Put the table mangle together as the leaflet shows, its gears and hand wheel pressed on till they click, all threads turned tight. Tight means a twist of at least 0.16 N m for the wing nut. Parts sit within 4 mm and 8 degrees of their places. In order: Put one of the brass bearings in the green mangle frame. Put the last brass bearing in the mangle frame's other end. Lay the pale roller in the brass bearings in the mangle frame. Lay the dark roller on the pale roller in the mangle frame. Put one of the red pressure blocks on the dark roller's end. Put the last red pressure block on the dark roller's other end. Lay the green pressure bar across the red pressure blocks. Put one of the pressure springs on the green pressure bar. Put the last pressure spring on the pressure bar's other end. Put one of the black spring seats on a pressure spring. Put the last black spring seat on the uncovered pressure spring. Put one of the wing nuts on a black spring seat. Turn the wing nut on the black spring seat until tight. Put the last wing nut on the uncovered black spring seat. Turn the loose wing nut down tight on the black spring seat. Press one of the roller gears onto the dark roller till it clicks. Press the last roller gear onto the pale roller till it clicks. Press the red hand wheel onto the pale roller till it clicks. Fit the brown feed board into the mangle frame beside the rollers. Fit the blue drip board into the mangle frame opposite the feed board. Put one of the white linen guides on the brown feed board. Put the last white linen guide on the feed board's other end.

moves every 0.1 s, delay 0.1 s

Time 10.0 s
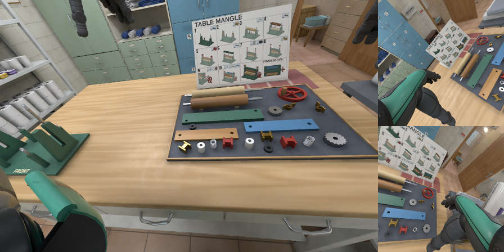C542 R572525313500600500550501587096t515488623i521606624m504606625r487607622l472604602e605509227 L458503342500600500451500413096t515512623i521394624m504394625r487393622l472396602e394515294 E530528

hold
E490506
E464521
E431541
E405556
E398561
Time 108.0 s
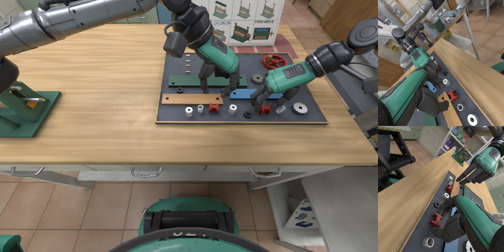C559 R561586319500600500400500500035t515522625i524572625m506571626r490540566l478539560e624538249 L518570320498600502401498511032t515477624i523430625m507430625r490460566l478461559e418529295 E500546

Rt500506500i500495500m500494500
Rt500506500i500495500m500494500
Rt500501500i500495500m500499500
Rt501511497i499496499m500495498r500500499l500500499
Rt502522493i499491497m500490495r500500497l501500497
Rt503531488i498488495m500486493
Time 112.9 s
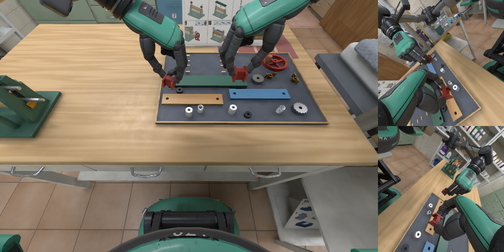C559 R527548318499600500400499501022t515529624i523565625m506565625r490543556l478541551e611534273 L485556320501600501400501509011t512466623i524432626m506448621r490459556l478459551e394527280 E500546

R455473497 L445481498499499501500e477495472
R458474497 L445481498499499501500e479496471
R462478498 L445481498499499501500t508478492r500499500
R469481498 L446480499
R477487498 L446481498499499501500
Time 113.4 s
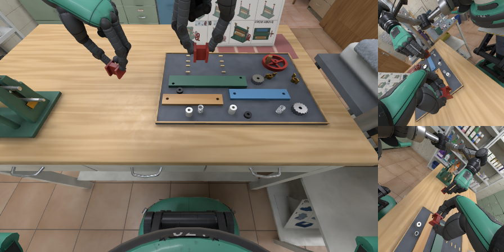C559 R505535317499600500400499501022t515529624i523565625m506565625r490543556l478541551e595526287 L457546320501600501400500507011t512466623i524432626m506449621r490458556l478458551e382524264 E500546

R487491499 L446481498499498501500
R495496500 L445480499
L448481499
L451483499499499501500t509478492i496523492
L459486499
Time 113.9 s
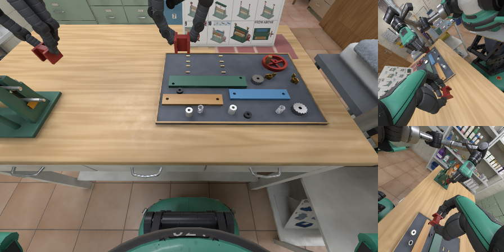C559 R498531317499600500400499501022t515529624i523565625m506565625r490543556l478541551e589524290 L428536319500600500400500505011t513466623i524432626m506449621r490457556l478458551e377524255 E500546

L469489499500499500500e498495495
R500499499 L481493499t507478492i498522493
hold
L499500500499500501500
L500500500
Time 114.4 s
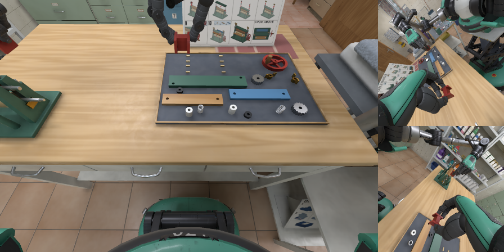C559 R498531316499600500400499501022t515529624i523565625m506565625r490543556l478541551e589524290 L414531319500600500400500504011t516467624i525431626m505450620r490457556l478458551e376522252 E500546

hold
B500501500
B500506500
B500514500
B500522500
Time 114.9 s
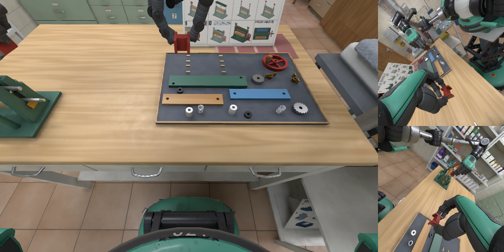C559 R498531316499600500400499501022t515529624i523565625m506565625r490543556l478541551e589524290 L414531319499600499400499504011t516467624i526431626m505450620r490457556l478458551e376522253 E500546

B501529500
B501535500
B501541500
B500547499
B501553499
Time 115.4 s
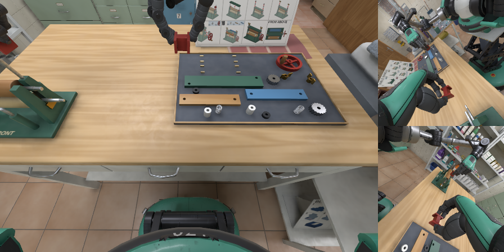C559 R498531316499600500400499501022t515529624i523565625m506565625r490543556l478541551e589524290 L414531319499600499400499504011t516467624i526431626m505450620r490457556l478458551e376522253 E500546

B501557500
B501560500
Lt506479492i495523492m500499500 B501563500
B501565500
B501566500
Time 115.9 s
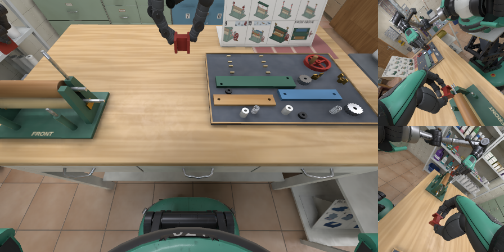C559 R498531316499600500400499501022t515529624i523565625m506565625r490543556l478541551e589524290 L414531319499600499400499504011t516467624i525431626m505450620r490457556l478458551e376522253 E500546

B501566499
B501565499
B501563500
B501560500
B501556500
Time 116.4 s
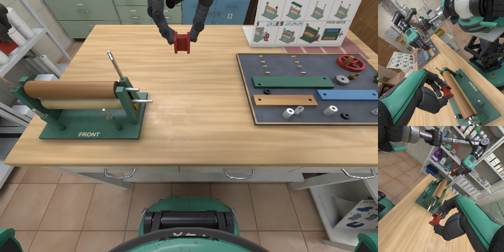C559 R498531316499600500400499501022t515529624i523565625m506565625r490543556l478541551e586524290 L414532319500600499400500504012t517467624i523431626m505449620r490457556l478458551e373522253 E500546

B500552500
Lt504479492 B500548500
B501542499
B501536500
B500529500
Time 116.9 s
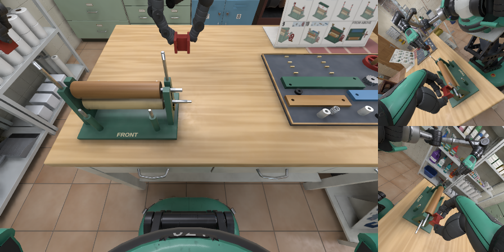C559 R498531316499600500400499501022t515529624i523565625m506565625r490543556l478541551e590524291 L414532319500600499400500504012t516467624i523431626m505449620r490457556l478458551e377522253 E500546

B500522500
B500514500
hold
hold
hold
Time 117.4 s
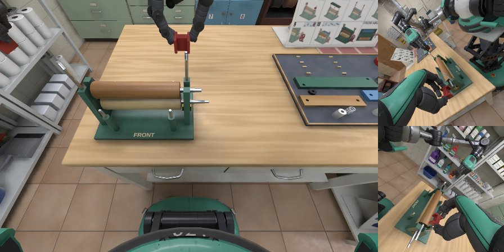C559 R498531316499600500400499501022t515529624i523565625m506565625r490543556l478541551e590524290 L414532319500600499400500504012t516467624i523431626m505449620r490457556l478458551e377522253 E500546

hold
hold
R501509502
R503519504499501500500
R503526503 Lt505480493
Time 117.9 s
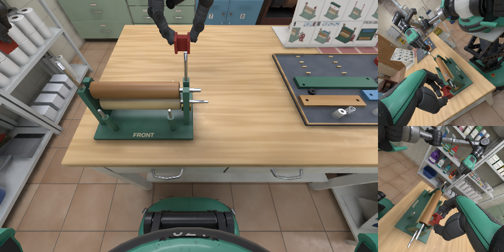C559 R498533317499600500400499501022t515529624i523565625m506565625r490543556l478541551e590525290 L414532319500600499400500504012t516467624i523431626m505449620r490457556l478458551e377522253 E500546

R502528501t502528489i499486495
R500530500
R500529500
R500524500
R500518500
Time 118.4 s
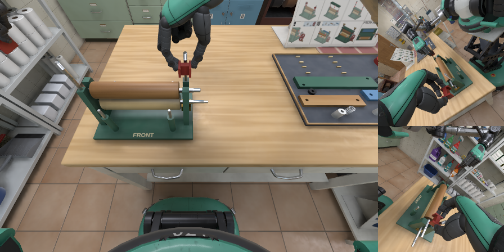C559 R499548318499600499400499502022t515528624i524565625m506565625r490543556l478541551e593533288 L414531319500600499400500504012t516467624i523432626m505449620r490457556l478458551e376522253 E500546

R500510499
R500503499
hold
hold
hold
R501502500499500500500
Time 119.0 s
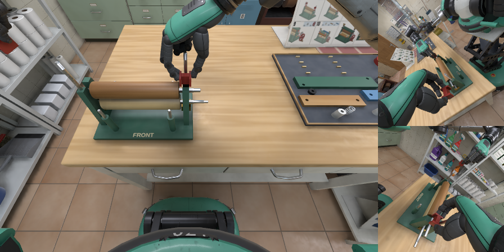C559 R499553318499600500400499502022t515528624i524565625m506565625r490543556l478541551e594535287 L414531319500600499400500504012t516468624i523432626m505449620r490457556l478458551e376522253 E500546

R501505500498501499500e502499499
R501507500
R500506500
hold
Lt504480493
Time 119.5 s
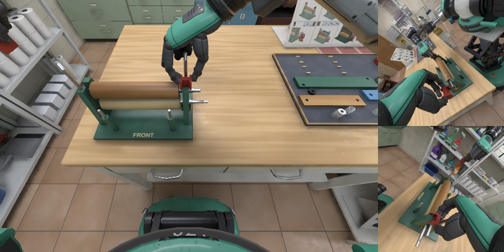C559 R499556318500600498400500503022t515528624i524565625m506565625r490543556l478541551e594536287 L414532319500600499400500504012t516468624i523432626m505449620r490457556l478458551e376522253 E500546

hold
hold
R500501499
R500502499t504529490
hold
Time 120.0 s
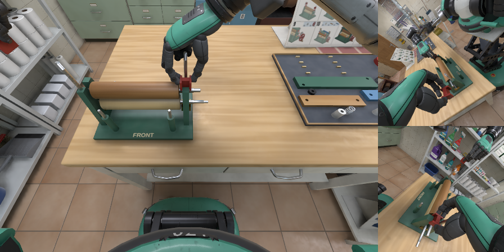C559 R499556317500600498400500503022t515528624i524565625m506565625r490543556l478541551e594536287 L414532319500600499400500504012t515468624i523432626m505449620r490457556l478458551e376522253 E500546

R500500500
hold
hold
Rt502522493i498490497m499489496
Rt501508498i499497499m500496499
Rt500499500i500501500m500501500
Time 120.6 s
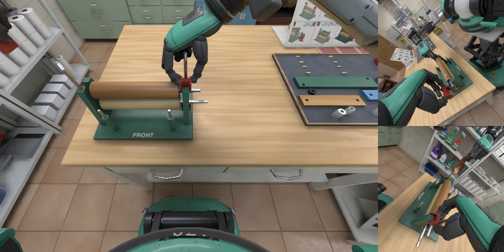C559 R499557318500600498400500503022t515528625i524565625m506565625r490543556l478541551e594536287 L414532319500600499400500504012t515468624i523432626m505449620r490457556l478458551e376522253 E500546

Rt500499500m500501500
Rt500499500i500502500m500502500
Rt500498500i500502500m500502500
Rt500494500i500506500m500505500r500499501l500499501
Rt500495499i500505500r500499502l501498503
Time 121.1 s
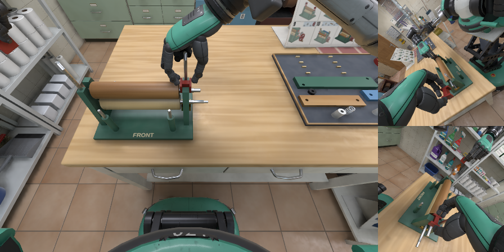C559 R499556318500600498400500503027t515525625i524568625m506568626r490543556l478541551e594536287 L414532319500600499400500504012t515468624i523432626m505449620r490457556l478458551e376522253 E500546

Rt500497499i500503500m500503499r500498506l501498505
Rr500499504
R500498500t500501500r500497504
R501489500r500499505l500501503
R501477499
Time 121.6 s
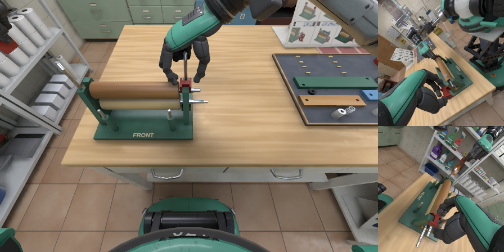C559 R499556318500600498400500503036t515521624i524572625m506572625r490541561l479539556e594536287 L414532319500600499400500504012t515468624i523432626m505449620r490457556l478458551e376522253 E500546

R500466499l500500503
R500461499
R500461499r500500501
R500465499e493480504
R500472500
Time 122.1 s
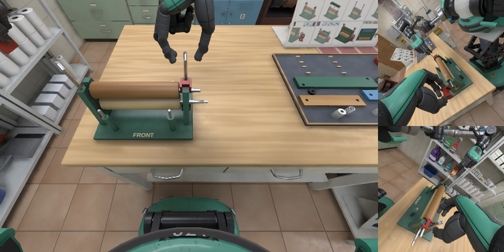C559 R499540318500600498400500503035t515522624i524572625m506572625r490540566l478539559e591529290 L414532319500600499400500504012t515468624i523432626m505449620r490457556l478458551e376522253 E500546

R501480500
R501490499
R500496499
hold
hold
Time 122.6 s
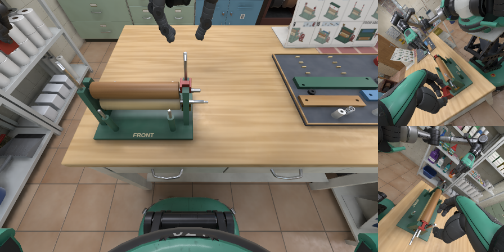C559 R499531318500600498400500503035t515522624i524572625m506572625r490540566l478539559e589524291 L414532319500600499400500504012t515468624i523432626m505449620r490457556l478458551e376522253 E500546

L514499500
L528499500
L538499500500499500500
L540498500501499499500
L535498499
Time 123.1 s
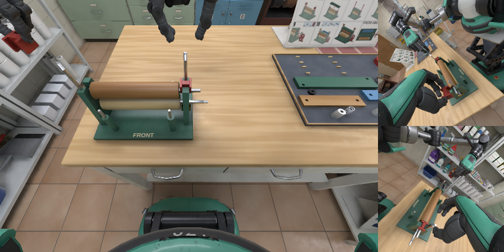C559 R499531318500600498400500503035t515522624i524572625m506572625r490540566l478539559e589524291 L426531319500600499400500503012t515468624i523432626m505449620r490457556l478458551e377522255 E500546

L525499499
L512499500
L504499500
hold
hold
L499501500499497498500
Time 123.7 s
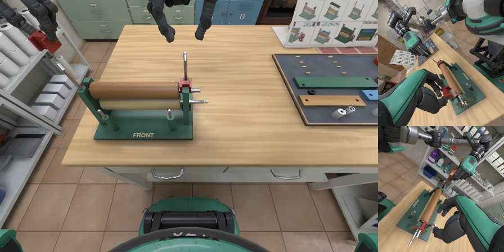C559 R499531318500600498400500503035t515522624i524572625m506572625r490540566l478539559e589524291 L435531319500600500400500503012t515468624i523432626m505449620r490457556l478458551e379522258 E500546

L499503500499494496500
L499505500499492495500
L499505500499492495500
L499506501499492495500
L500509501499493495500
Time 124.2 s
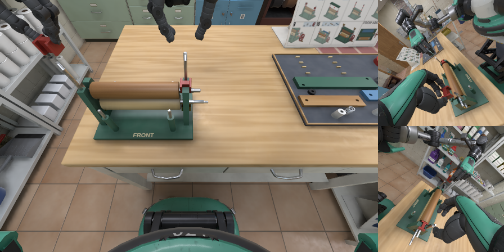C559 R499531318500600498400500503035t515522624i524572625m506572625r490540566l478539559e589524291 L435533319507600499400507493012t515468624i523432626m505449620r490457556l478458551e377523254 E500546

L500518500499496496500
L500527500
L500532500
L500531500
L501527500
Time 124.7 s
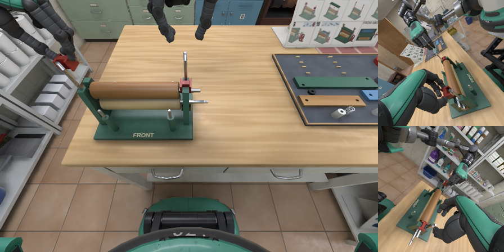C559 R499531318500600498400500503035t515522624i524572625m506572625r490540566l478539559e589524291 L435544319512599498402512486012t515468624i523432626m505449620r490457556l478458551e375526248 E500546

L501521500
L500511499
hold
hold
hold
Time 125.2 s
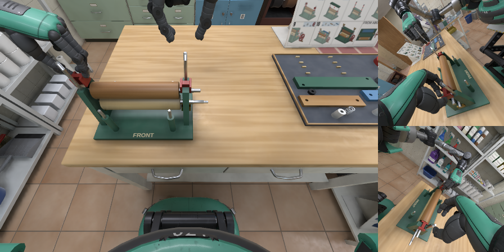C559 R499531318500600498400500503035t515522624i524572625m506572625r490540566l478539559e589524291 L435553319512599498402512486012t515468624i523432626m505449620r490457556l478458551e374527246 E500546

L500501500500500501500
L499502500500501502500
L499504499500501502500
L500504499
L500505500
L500505500
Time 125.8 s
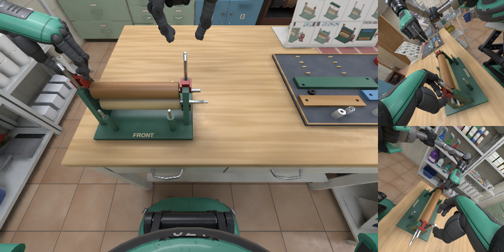C559 R499531318500600498400500503035t515522624i524572625m506572625r490540566l478539559e589524291 L435555319510600498401509487012t515468624i523432626m505449620r490457556l478458551e374528246 E500546

hold
hold
hold
L500501500
L500502500
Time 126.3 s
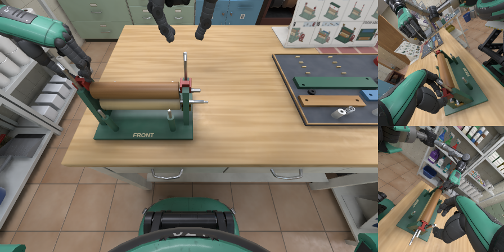C559 R499531318500600498400500503035t515522624i524572625m506572625r490540566l478539559e589524291 L435556319510600498401509487012t515468624i523432626m505449620r490457556l478458551e374528246 E500546

hold
hold
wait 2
Lt502490497i499512497
Lt500501500i500501500
Li500499500m500499500
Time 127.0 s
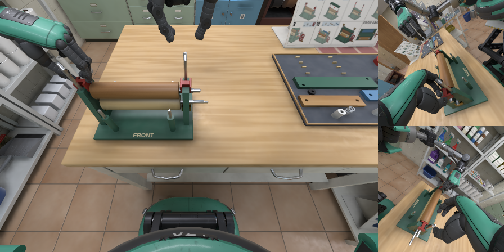C559 R499531318500600498400500503035t515522624i524572625m506572625r490540566l478539559e589524291 L435557319510600498401509487013t514468624i524432626m505449620r490457556l478458551e374528246 E500546

Lt500501500i499498500m500498500
L500500500t501501500i499498500m500497501
Lt500502500i500497500m500496501
Lt501508500i500493499m500487503r500501502l500501503
Li500495499m501485503r500502506
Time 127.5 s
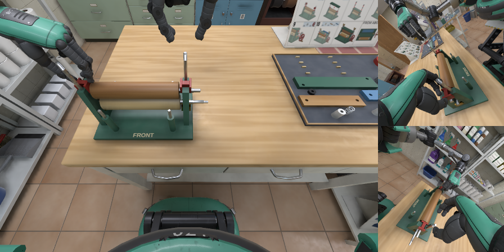C559 R499531318500600498400500503035t515522624i524572625m506572625r490540566l478539559e589524291 L435557319510600498401509487020t514471624i523428626m505445621r490457556l478458551e374528246 E500546

Li500499499m501487503r500501505l501502506
Li500503500m501492502r500501503l500501504
L500494499i501504500r500500502l500500503
L500483499m500498501r500500502l500500502
L500471499r500500502
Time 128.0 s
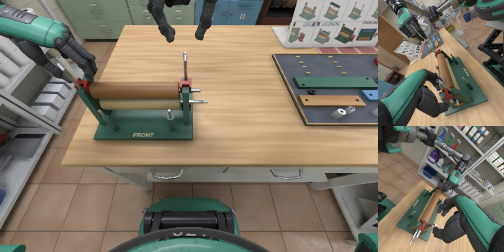C559 R499531318500600498400500503035t515522624i524572625m506572625r490540566l478539559e589524291 L435555319510600498401509487035t515478624i524427625m507429625r490459562l478460557e374528246 E500546

L500463499r500500502l501500502e502491508
L500460499r500500502
L500462500l501500501
L501469499
L500476499r500501501
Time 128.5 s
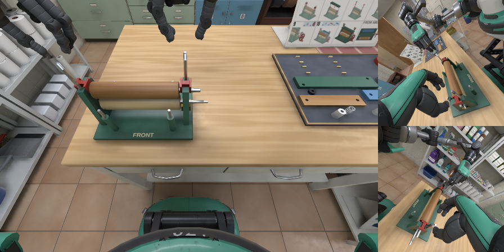C559 R499531317500600498400500503035t515522624i524572625m506572625r490540566l478539559e589524291 L435537319510599498401510487035t515478624i524428625m506428625r490459565l479460559e375524250 E500546

L500485500
L500493500
hold
hold
hold
R513501503500504500500t500494500i500506500m500506500
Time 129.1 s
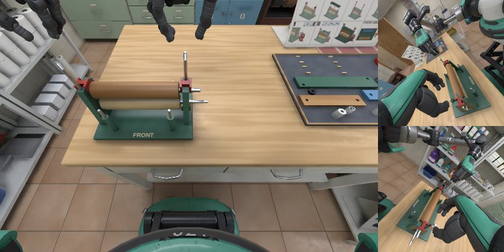C559 R499531317500600498400500503035t515522624i524572625m506572625r490540566l478539559e589524291 L435531319510599498401510487035t515478624i524428625m506428625r490460566l479460559e376523253 E500546

R527503507500508500500t500488500i500511500m500512500
R541505510500513501500t500487500i500512500m500512500
R548507512500516501500
R552507513500517500500e538504470
R552509512500517499500e535502468
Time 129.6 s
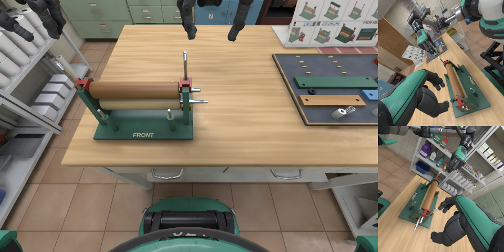C559 R514533321498600498402499520060t515510624i524584625m506584625r490540566l478539559e601527283 L435531319510599498401510487035t515478624i524428625m506428625r490460566l479460559e376523252 E500546

R552511512500517499500e531504467
R551513512500516500500e528505466
R551515513500516500500
R550516513501517500500
R550516512501517499500
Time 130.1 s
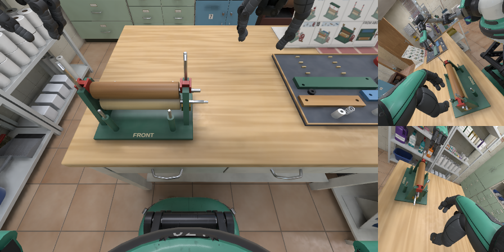C559 R539539327498600499411499546062t515508624i524585625m506585625r490540566l478539559e617529266 L435531319510599498401510487035t515478624i524428625m506428625r490460566l479460559e376523253 E500546

R550517512500516499500
R550518512500516500500
R550518512500516500500
R550518512500517499500
R549518513501517499500
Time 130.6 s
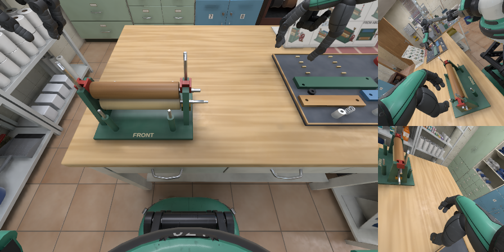C559 R568549334498600500431499572062t515508624i524585625m506585625r490540566l478539559e625530249 L435531319510599498401510487035t515478624i524428625m506428625r490460566l479460559e376523253 E500546

R549518513501516500500
R550517512500516500500
R550518512500517500500
R549518512500517499500
R549518512501516499500
